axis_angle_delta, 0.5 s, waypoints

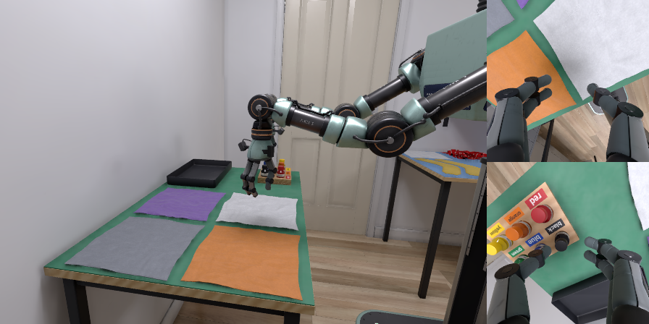R 641 -306 126, 0 0 -100, 47 88 0, 50, tips 0 -34 145, 12 33 146, -12 33 146. L 621 113 121, 0 0 -100, -56 -83 0, 54, tips 0 39 146, 12 -33 146, -12 -33 146. Base. Camera 542 849 386, 17 -96 -24, -98 -18 2

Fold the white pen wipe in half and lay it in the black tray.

right position: -0.5 6.6 -0.6; rotation: 0.01 -0.01 -1.00 19.5; gripper: 5.1; thumb: 0.0 0.0 0.0; index: 0.0 0.0 0.0; middle: 0.0 0.0 0.0
left position: 0.4 -0.6 -2.5; rotation: 0.00 0.01 -1.00 17.6; gripper: 5.1; thumb: 0.0 -0.4 0.0; index: 0.0 -0.1 0.0; middle: 0.0 -0.1 0.0
base: 0.0 0.0 0.0
